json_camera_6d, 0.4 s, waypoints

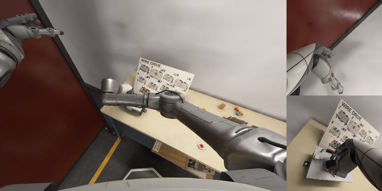R -117 5 826, 0 62 79, 71 -55 43, 23, tips 15 28 134, 26 67 136, 6 67 136, -11 47 60. L -314 -228 364, 51 -61 61, 85 45 -27, 104, tips 9 10 133, 25 -112 135, 6 -113 135, -11 -113 131. Base. Camera 780, 0 -62 -78
{"right": {"position": [-0.117, 0.005, 0.826], "rotation": [-0.701, -0.561, 0.441, 0.713, -0.552, 0.431], "gripper": 0.023, "thumb": [0.015, 0.028, 0.134], "index": [0.026, 0.067, 0.136], "middle": [0.006, 0.067, 0.136], "ring": [-0.011, 0.047, 0.060]}, "left": {"position": [-0.314, -0.228, 0.364], "rotation": [0.113, -0.655, -0.747, 0.852, 0.450, -0.266], "gripper": 0.104, "thumb": [0.009, 0.010, 0.133], "index": [0.025, -0.112, 0.135], "middle": [0.006, -0.113, 0.135], "ring": [-0.011, -0.113, 0.131]}, "base": [0.000, 0.000, 0.000]}

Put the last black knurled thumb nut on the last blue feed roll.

{"right": {"position": [-0.115, 0.006, 0.825], "rotation": [-1.000, 0.003, -0.001, -0.003, -0.783, 0.621], "gripper": 0.031, "thumb": [0.015, 0.025, 0.134], "index": [0.026, 0.073, 0.136], "middle": [0.006, 0.073, 0.136], "ring": [-0.011, 0.045, 0.063]}, "left": {"position": [-0.312, -0.228, 0.364], "rotation": [0.115, -0.655, -0.747, 0.853, 0.451, -0.264], "gripper": 0.104, "thumb": [0.009, 0.010, 0.133], "index": [0.025, -0.112, 0.135], "middle": [0.006, -0.113, 0.135], "ring": [-0.011, -0.113, 0.131]}, "base": [0.000, 0.000, 0.000]}
